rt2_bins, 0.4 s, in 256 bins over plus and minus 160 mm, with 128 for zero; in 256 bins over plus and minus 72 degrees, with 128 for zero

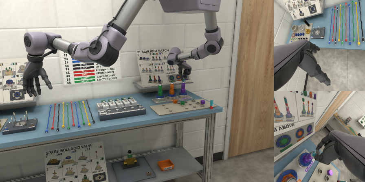R 291 -546 1021, -1 -1 -100, -34 -94 1, 5, tips 15 32 124, 22 60 126, 5 45 63, -12 43 56, -28 40 51. L 492 451 1140, -37 -5 -93, -93 -7 37, 96, tips 15 12 123, 26 -105 124, 5 -106 125, -16 -106 122, -40 -102 103. Base. Camera -441 945 1402, 60 -75 -28, -79 -61 -3

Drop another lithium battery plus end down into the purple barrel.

0 128 128 119 129 128 128 255 128 128 128 128 128 128 128 128 128 128 128 128 128 128 128 128 128 128 128 128 128 0 128 128 128 128 128 128 128 128 128 128 128 128 128 128 128 128 128 128
